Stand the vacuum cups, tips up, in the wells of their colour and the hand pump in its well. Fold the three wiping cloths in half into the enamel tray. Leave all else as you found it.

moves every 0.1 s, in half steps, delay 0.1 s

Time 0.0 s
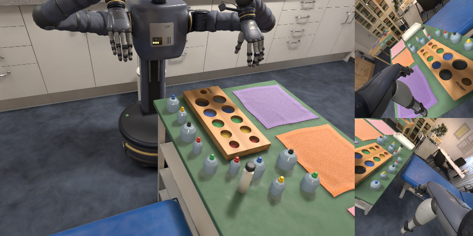C539 R461592456500600500531500405096t515488623i521606624m504606625r487607622l472604602e380578490 L573603479500600500469500595096t515512623i521394624m504394625r487393622l472396602e613591557

hold
B505500500
B516500500
B531500501
B544500501
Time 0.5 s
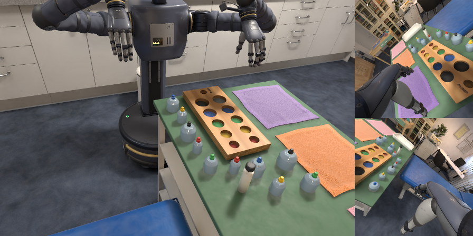C539 R462591452500600500531499405096t515488623i521606624m504606625r487607622l472604602e381578487 L574602476500600500469500595096t515512623i521394624m504394625r487393622l472396602e614591555

B552500501
B555500501
B553500501
B545500501
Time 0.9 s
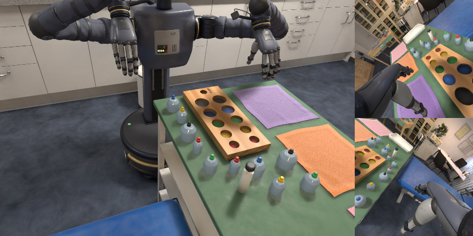C539 R470592429500600500531500405096t515488623i521606624m504606625r487607622l472604602e388578466 L582603453500600500469500595096t515512623i521394624m504394625r487393622l472396602e621591534

B534500500
B520500500
hold
hold
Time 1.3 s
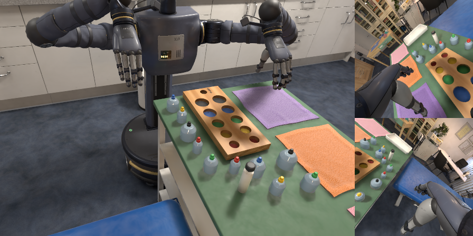C539 R474592416500600501531501405096t515488623i521606624m504606625r487607622l472604602e393578451 L586604441500600501469499595096t515512623i521394624m504394625r487393622l472396602e625591520

hold
hold
hold
hold
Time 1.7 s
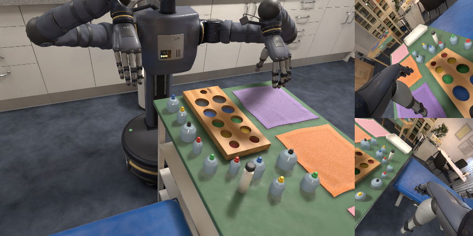C539 R474592417500600500531500405096t515488623i521606624m504606625r487607622l472604602e393578451 L586603442500600500469500595096t515512623i521394624m504394625r487393622l472396602e625591520

hold
hold
hold
hold
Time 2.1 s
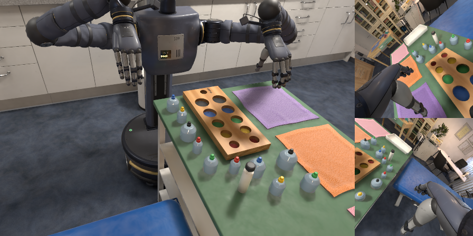C539 R474592418500600500531500405096t515488623i521606624m504606625r487607622l472604602e393578451 L586603442500600500469500595096t515512623i521394624m504394625r487393622l472396602e625591520

Rr500499500
Ri501500500m501500500r500482501l500495503
Ri502500500r501452490l503467506
Ri502500500m502500500r502438461l507440489
Rr502458450l507444460
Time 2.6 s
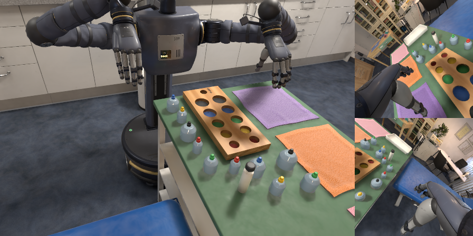C539 R474592418500600500531500405096t515488623i522605624m505606625r488583622l473593607e393578451 L586603442500600500469500595096t515512623i521394624m504394625r487393622l472396602e625591520

Rr501484462l502472455
Rr501498481
Rl500502491
Rr500500496l501500496
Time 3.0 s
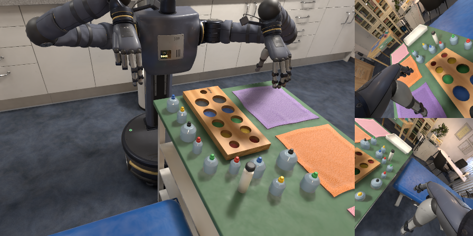C539 R474592418500600500531500405096t515488623i523606624m506606625r490540570l478539564e393578451 L586603442500600500469500595096t515512623i521394624m504394625r487393622l472396602e625591520

Lr500501500
Li501500500m501500500r500518501l500505503
Li502500500r500547490l503533506
Li502500500m502500500r502562461l507560489
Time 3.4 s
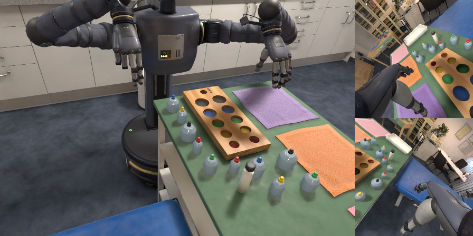C539 R474592418500600500531500405096t515488623i523606624m506606625r490540567l479539560e393578451 L586603442500600500469500595096t515512623i521394624m504394625r488398622l472397603e625591520

Lr503543450l507556460
Lr502517459l502528455
Ll501504470
Ll500499492
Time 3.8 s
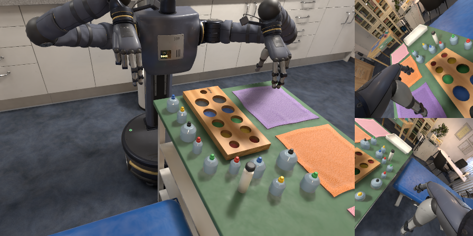C539 R474592418500600500531500405096t515488623i523606624m506606625r490540566l479539560e393578451 L586603442500600500469500595096t515512623i523394624m506394625r490460573l478462571e625591520

Rt500501500m500499500 Lr500500497l501500496
R510508500500496500500
R522516496500490500500t500502501i500498501m500497500
R537526492500486500500m500498500
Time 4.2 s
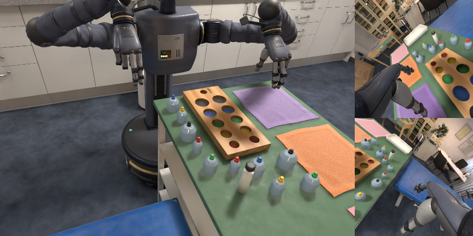C539 R475593418500600500532500405096t515488623i523606624m506606625r490540566l479539560e394578451 L586603442500600500469500595096t515512623i523394624m506394625r490460566l479461560e625591520

R548534490500482500500t500503501i500496501m500497500
R555540490500476500500t500507502r500500499l500500499
R560544489500474500500t500504501m500498500
R563546489500474500500t500507502i500497501m500497501
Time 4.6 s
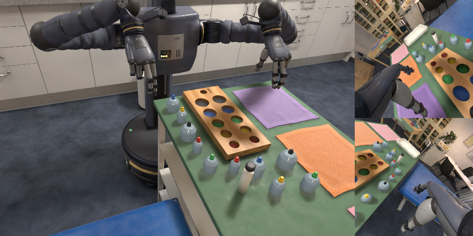C539 R485600415500600500545500411095t515492624i523601626m506603625r490540566l479539560e398581447 L586603442500600500469500595096t515512623i523394624m506394625r490460566l479461560e625591520

R564546488499474498500t500519502i500491502m500490500r500501498l501501498
R564546488499474498500t500502499i501496500m500495500r500500501l501500500e534516478
R563546489500474500500t500506501i500496501m500496500r500500499l500500499
R563546489500472500500t500490498i500504499m500499500r500500501l500499501
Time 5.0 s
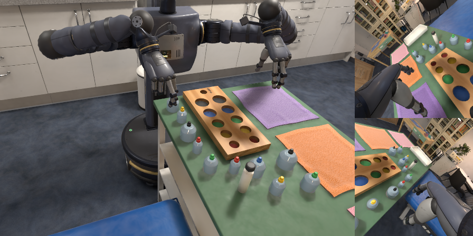C539 R499610413500600500562500422074t515506627i523594627m506595625r490540565l479540558e406585441 L586603442500600500469500595096t515512623i523394624m506394625r490460566l479461560e625591520

R564546488499474498500t500497499i500500499m500497500l500500501
R560542489499476498500t500496498i500501498
R551538490500478500500t500500499i500499499m500498500
R541530493500484500500t500502500i500496500
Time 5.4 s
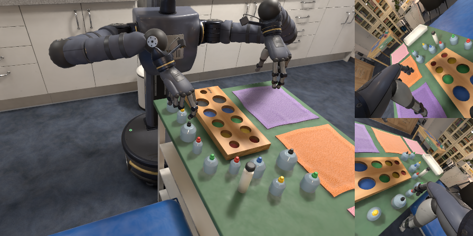C539 R513620410499600500577500436080t515500625i523595626m506593626r490540566l479539560e416590436 L586603442500600500469500595096t515512623i523394624m506394625r490460566l479461560e625591520

R529520495499488498500t500509501i500495501m500495500r500500499l500500499
R516510498t501522500i500489501m500489499r500500497l500500497
Rt500501500i500499500m500499500r500500501l501500500
Rt500493499m500504500l501500501
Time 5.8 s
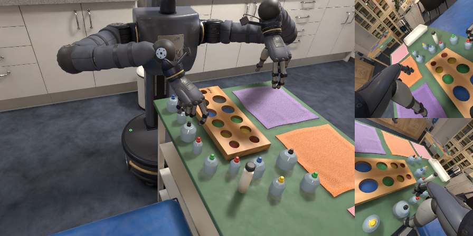C539 R520625409500600500583500444064t515509625i523589626m506587625r490540565l478539559e421593434 L586603442500600500469500595096t515512623i523394624m506394625r490460566l479461560e625591520

R498500501r500500502
R498502501
R500510500
R500522500
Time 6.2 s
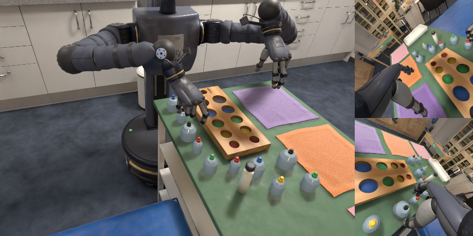C539 R519625409500600500583500444073t515503625i523591626m506591625r490540566l479539559e421593434 L586603442500600500469500595096t515512623i523394624m506394625r490460566l479461560e625591520

R498536501e493510501
R498546501
R498550501
R498550501
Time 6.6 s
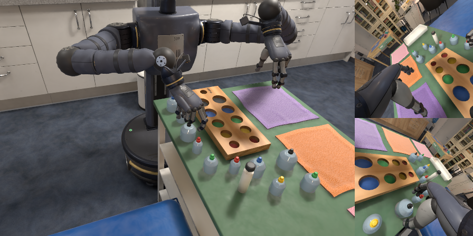C539 R519632409500600500583500444074t515502624i523591626m506591625r490540566l479539559e420596434 L586603442500600500469500595096t515512623i523394624m506394625r490460566l479461560e625591520

R498540501500498500500
R498530501
R498516501
hold
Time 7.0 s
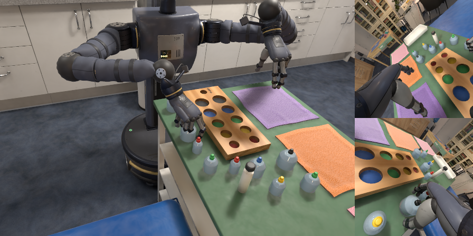C539 R519642409500600500583500444074t515502624i523591626m506591625r490540566l479539559e419600434 L586603442500600500469500595096t515512623i523394624m506394625r490460566l479461560e625591520

hold
Rt500503500i500498500m500497500
Rt500505500i500497500m500495500
Ri500497500m500495500
Rt500505500i500497500m500495500
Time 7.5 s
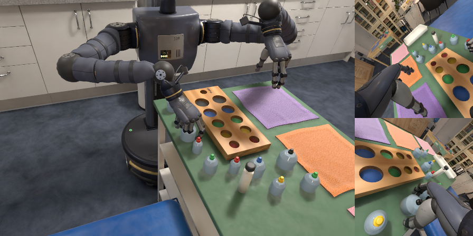C539 R519642409500600500583500444069t515505624i523589626m506588625r490540566l479539559e419601434 L586603442500600500469500595096t515512623i523394624m506394625r490460566l479461560e625591520

Rt500504500i500497500m500495500
Rt500504500i500497500m500495500
Rt500504500i500496500m500495500
Rt499504500m500495500
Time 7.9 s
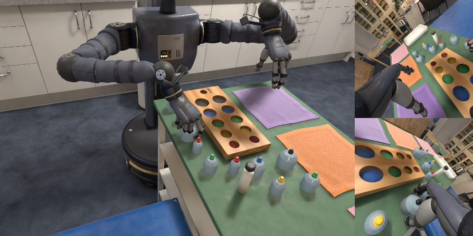C539 R519642409500600500583500444059t516510624i523586626m506582625r490540566l479539559e419601434 L586603442500600500469500595096t515512623i523394624m506394625r490460566l479461560e625591520

Rt499504500i500496500m500495500
Rt500499500i500496500m501500500
Ri500496500
Ri500495500
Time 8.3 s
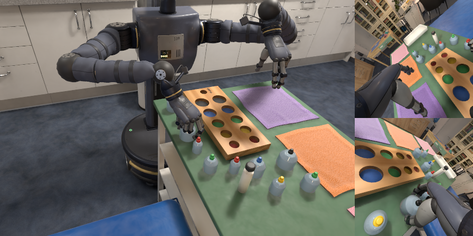C539 R519642409500600500583500444053t515512625i523581626m506579626r490540566l479539559e419601434 L586603442500600500469500595096t515512623i523394624m506394625r490460566l479461560e625591520

Ri500495500
Ri500498500
Rt500506499i500498499m499497499r500500499
Rt501513499i500496499m499494499r500500497l500500498
Rt501516499i500493499m500493499
